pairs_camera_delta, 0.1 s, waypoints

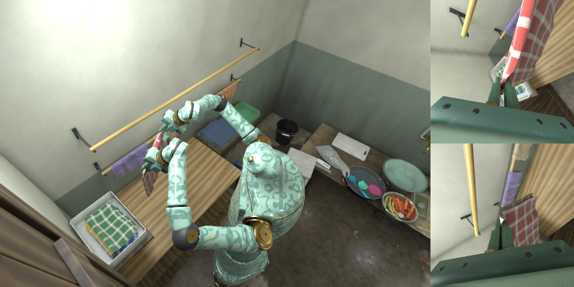R -252 -62 1082, -73 36 58, 67 55 50, 2. L -286 101 942, -72 37 59, 68 54 49, 9. Base. Camera 2275, 4 -65 -76

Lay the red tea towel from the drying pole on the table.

R: position x=-1 y=+12 z=+15 rotation rx=+0.0 ry=+0.7 rz=-0.6 grip=-2 | L: position x=-1 y=+12 z=+15 rotation rx=+0.0 ry=+0.8 rz=-0.6 grip=-3 | base forward=+0 left=+0 turn_left=+0.1
